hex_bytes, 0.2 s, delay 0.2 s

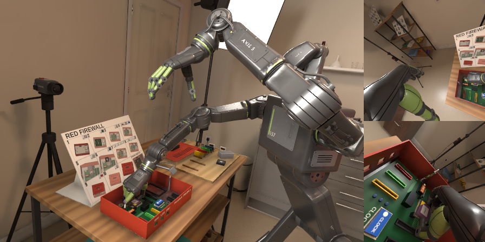R -130 554 768, -14 99 8, -53 -1 -85, 19, tips 17 23 107, 17 70 107, 6 44 67, -10 42 60, -21 40 55. L -14 90 616, 0 100 0, 97 0 23, 96, tips 15 12 123, 21 -106 124, 4 -106 125, -13 -107 122, -28 -104 102. Base. Camera 568, 3 25 97, 99 -11 0

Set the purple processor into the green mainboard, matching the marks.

800800800800800800C407F97C18057F9834800800800800800800800800800800800800800800800800000800800800800800800800800800800800800800800800800800800
